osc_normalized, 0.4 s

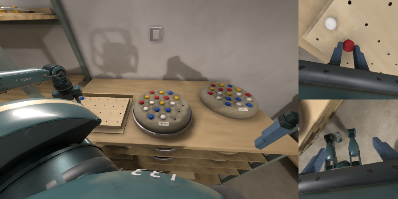R 323 -141 272, 0 0 -100, 0 -100 0, 110. L 181 620 83, 0 0 -100, 92 -39 0, 26. Base. Head 36 40. Camera 98 51 479, 62 45 -64, 59 -80 0

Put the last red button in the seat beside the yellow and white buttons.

[0.000, 0.000, 0.000, 0.000, 0.000, 0.000, -1.00, 0.191, -0.233, 0.362, 0.000, 0.000, 0.000, 1.00, 0.000, 0.000, 0.000, 0.000, 0.000]
